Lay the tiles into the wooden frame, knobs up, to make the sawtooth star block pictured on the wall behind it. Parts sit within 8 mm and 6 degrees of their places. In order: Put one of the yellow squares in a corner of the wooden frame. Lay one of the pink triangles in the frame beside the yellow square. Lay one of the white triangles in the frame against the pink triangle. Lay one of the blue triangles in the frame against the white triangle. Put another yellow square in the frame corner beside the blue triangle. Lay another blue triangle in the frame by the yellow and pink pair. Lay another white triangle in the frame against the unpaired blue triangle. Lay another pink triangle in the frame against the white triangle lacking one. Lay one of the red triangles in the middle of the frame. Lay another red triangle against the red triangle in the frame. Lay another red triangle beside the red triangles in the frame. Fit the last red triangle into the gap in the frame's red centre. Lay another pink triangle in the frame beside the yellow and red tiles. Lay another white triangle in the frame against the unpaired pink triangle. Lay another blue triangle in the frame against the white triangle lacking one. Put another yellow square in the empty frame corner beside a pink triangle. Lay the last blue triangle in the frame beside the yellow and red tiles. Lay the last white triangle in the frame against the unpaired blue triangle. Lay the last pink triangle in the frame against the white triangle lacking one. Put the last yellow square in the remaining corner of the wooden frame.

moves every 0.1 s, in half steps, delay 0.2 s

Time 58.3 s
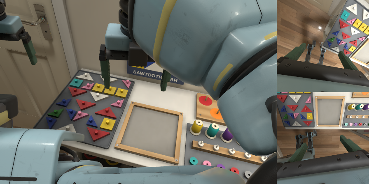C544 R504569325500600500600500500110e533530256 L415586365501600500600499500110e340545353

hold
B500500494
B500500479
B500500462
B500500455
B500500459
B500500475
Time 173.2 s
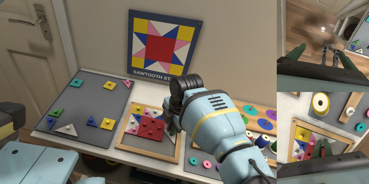C544 R539638345500600501537501407010e555581269 L367586370501600500599499486110e296555348

hold
R500500500
hold
hold
hold
R500500500500500500513
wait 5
R500484500
R498470500
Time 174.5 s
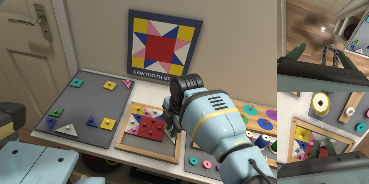C544 R539638345500600501537501407023e555581269 L367586370501600500599499486110e296555348

R486470502500498500500
R467478504
R437480510500496500500
R411480513500494500500
R398484515500492500500
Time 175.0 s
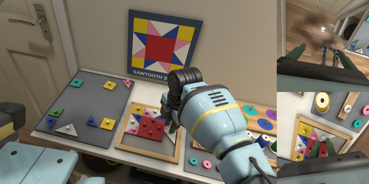C544 R534632345500600501538501407023e555581271 L367586370501600500599499486110e296555348

R396488513500492502500
R396490513500492502500e489506567
R398490513500492502500e483502574
R396492515500494500500e478504581
R396496513498494500500e473508585
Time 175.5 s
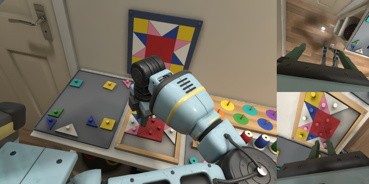C544 R506628349500600501545501411023e552583289 L367586370501600500599499486110e296555348

R398498513498492502500e467508584
R401500511500492502500e457508586
R407504510500494502500e456508578
R419508511500494500500
R442508508
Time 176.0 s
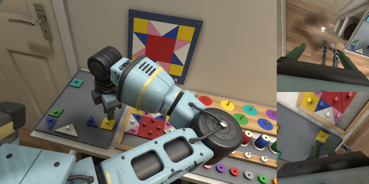C544 R479627352500600500551500414023e542585312 L367586370501600500599499486110e296556348

R465510504
R486508502500498502500
hold
R500500500
hold
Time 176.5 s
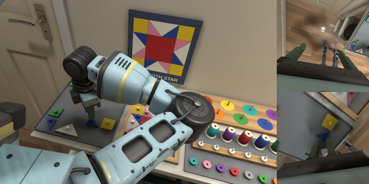C544 R468629353500600500553500415023e537586319 L367586370501600500599499486110e296555348

R498502500
R498514498
R499528496
R498536498
R498536498
R500528500
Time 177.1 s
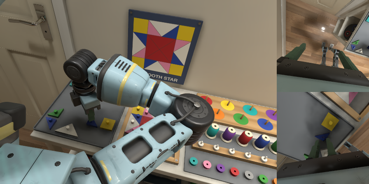C544 R467633353500600500553500415023e537589319 L367586370501600500599499486110e296556348

R500518500
hold
hold
R500500500500500500477
hold
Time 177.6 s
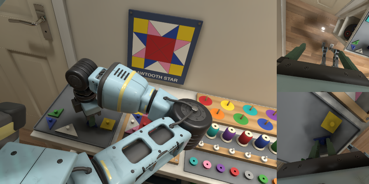C544 R467638353500600500553500415023e537591318 L367586370501600500599499486110e296556348

hold
hold
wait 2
R500490500
R500478500
R500466500
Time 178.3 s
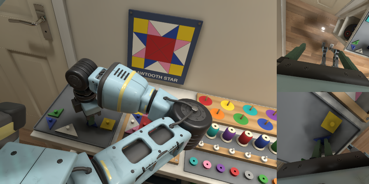C544 R467638353500600500553500415011e537591319 L367586370501600500599499486110e296556348

R502460500
R513468496
R530482493e520482475
R559488486
R585490480
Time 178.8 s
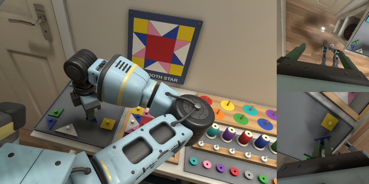C544 R469630352500600500553500415011e539587317 L367586370501600500599499486110e296555348

R595494476
R595496476
R597496476500500498500
R597496478
R595500478
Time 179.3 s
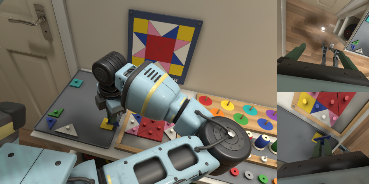C544 R492628347499600500553501415011e551584293 L367586370501600500599499486110e296555348

R595502478
R597502476
R595504476
R587506478500500498500
R576508481
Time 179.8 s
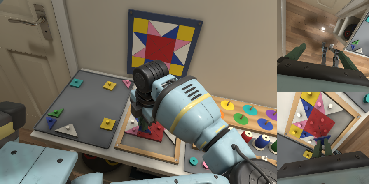C544 R518628340499600500553501415011e555580270 L367586370501600500599499486110e296555348

R555510487
R534510492
R515506496
R504502499
hold
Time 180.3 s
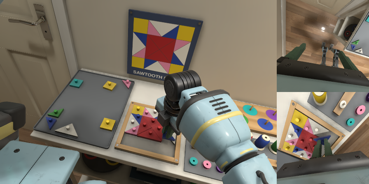C544 R534630337500600500553500415011e555579262 L367586370501600500599499486110e296555348

hold
R500512500
R500526500
R500532498
R500530500
R499520506
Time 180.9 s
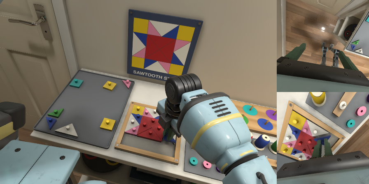C544 R534634337500600500553500415011e555579262 L367586370501600500599499486110e296555348

R498512510
R499506506
R500504502
hold
hold
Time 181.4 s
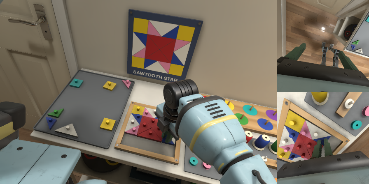C544 R534638338500600500553500415011e555580263 L367586370501600500599499486110e296555348

R500504500500500500512
hold
hold
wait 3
R500482500
R497466504
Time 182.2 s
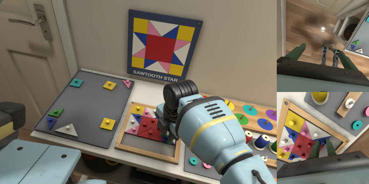C544 R534638338500600500553500415023e555580263 L367586370501600500599499486110e296555348

R490468512
R477478527
R459484550
R441484571e497512589
R431486582
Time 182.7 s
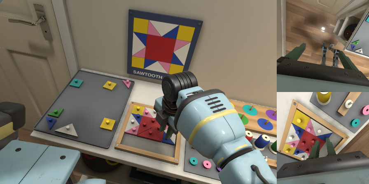C544 R530632342500600500553500415023e555581271 L367586370501600500599499486110e296555348

R431486582
R432492580
R432494580
R431496582
R431496582
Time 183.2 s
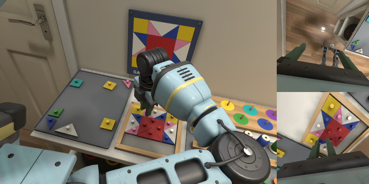C544 R512628363500600500553500415023e549584299 L367586370501600500599499486110e296556348

R432496580
R432498580e443496582
R431502582
R434502580
R439506571
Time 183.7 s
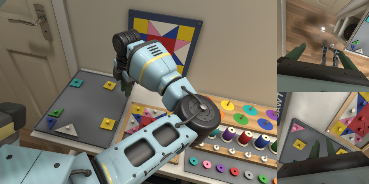C544 R493627386500600500553500415023e533585324 L367586370501600500599499486110e296555348

R449508562502500500500
R462510546
R477510529
R492508513
hold
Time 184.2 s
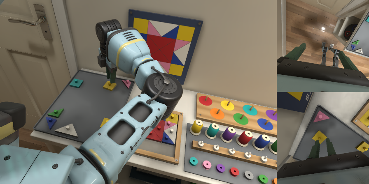C544 R479629402500600500553500415023e518585336 L367586370501600500599499486110e296555348

hold
hold
R498512500
R498524500
R498530500
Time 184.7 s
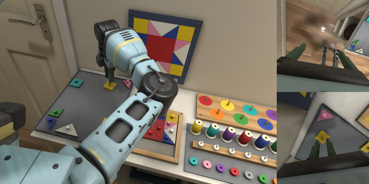C544 R478630403500600501553501415023e518586336 L367586370501600500599499486110e296555348

R498530500
R500524500e500506500
R500514500e502500498
R500506500
hold
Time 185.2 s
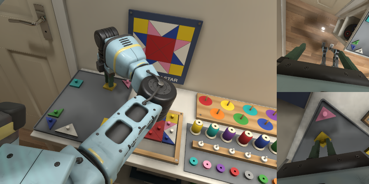C544 R478637403500600500553500415023e518589336 L367586370501600500599499486110e296556348

hold
R500500500500500500477
hold
hold
hold
